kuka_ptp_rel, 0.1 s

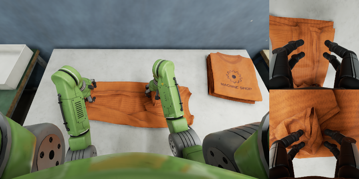R joints -13 -27 59 80 122 146 52, 411 -123 35, -1 0 -100, 15 99 0, 51, tips 18 -34 147, 18 33 147, -18 34 147, -18 -34 147. L joints 10 -34 49 112 123 147 -68, 393 241 101, 26 0 -97, 97 -1 26, 50, tips 18 33 147, 18 -33 147, -18 -33 146, -18 33 147. Torso joints 695. Base. Head 0 63. Camera 95 0 722, 45 0 -89, 0 -100 0

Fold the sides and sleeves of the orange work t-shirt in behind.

R: PTP_REL {A1 0.08, A2 -0.01, A3 -0.22, A4 0.12, A5 0.19, A6 -0.24, A7 0.10}
R: GRIP(51.1)
L: GRIP(50.4)
